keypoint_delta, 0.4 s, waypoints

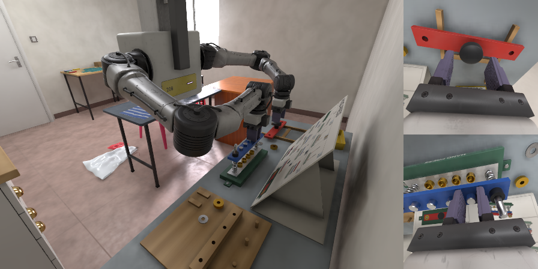R 189 362 661, -1 100 1, 61 0 79, 22. L 371 388 894, 0 100 0, 62 0 78, 56. Base. Camera 472, -2 47 88, 100 4 0

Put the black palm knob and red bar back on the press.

R500487501 L500511500500500501500500501 B500500500
